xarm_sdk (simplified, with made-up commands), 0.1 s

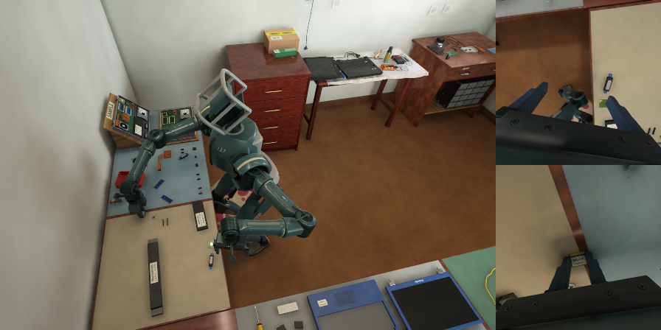R 559 0 12, 0 0 -100, -35 -94 0, 29. L 265 459 142, -1 0 -100, 83 -56 -1, 110. Base. Camera 434 920 1228, -31 -59 -75, -88 47 0
right.set_servo_cartesian([559.3, 0.4, 12.0, 180.0, -0.1, -20.7])
right.set_gripper_position(227)
left.set_servo_cartesian([264.8, 459.3, 141.8, -179.6, 0.5, 55.9])
left.set_gripper_position(850)
base.move(0.0, 0.0, 0.0)

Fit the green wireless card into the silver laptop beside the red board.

right.set_servo_cartesian([557.5, -3.3, 20.0, 179.8, 0.0, -20.8])
right.set_gripper_position(209)
left.set_servo_cartesian([264.9, 459.3, 141.8, -179.6, 0.5, 55.8])
